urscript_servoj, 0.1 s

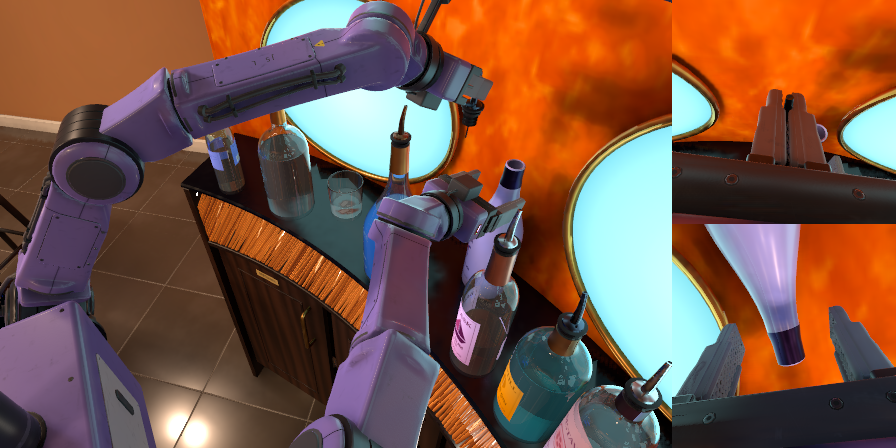R joints 129 1 53 72 -109 -45 108, 725 52 246, 95 18 -27, -16 98 7, 74. L joints 152 -8 13 53 -10 -49 -138, 724 120 396, 86 5 -51, 7 -100 2, 6. Torso joints 804. Camera 272 -315 717, 31 65 -70, 87 -48 -5
servoj([2.2576, 0.0189, 0.9270, 1.2515, -1.9093, -0.7910, 1.8813]) # right
rq_move(55) # right
servoj([2.6501, -0.1483, 0.2186, 0.9236, -0.1710, -0.8592, -2.4031]) # left
rq_move(238) # left
set_torso([0.804])

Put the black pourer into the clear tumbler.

servoj([2.3132, 0.0309, 0.9342, 1.3256, -1.8863, -0.8498, 1.9357]) # right
servoj([2.8315, -0.0902, 0.1485, 1.2071, -0.2499, -0.7072, -2.4207]) # left
rq_move(255) # left
